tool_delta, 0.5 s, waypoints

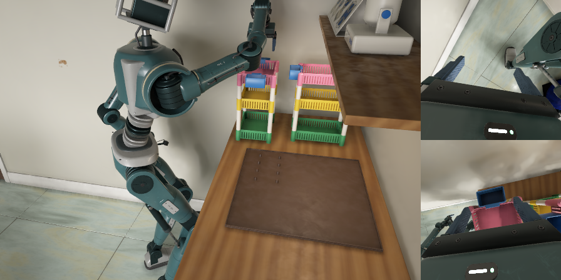R 227 378 1507, 11 89 44, 97 -1 -23, 95. L -314 1057 1543, 20 98 1, 18 -3 -98, 110. Base. Camera 1554, -1 50 87, 100 2 0

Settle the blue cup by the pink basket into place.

R500500577499499501500 B500500500
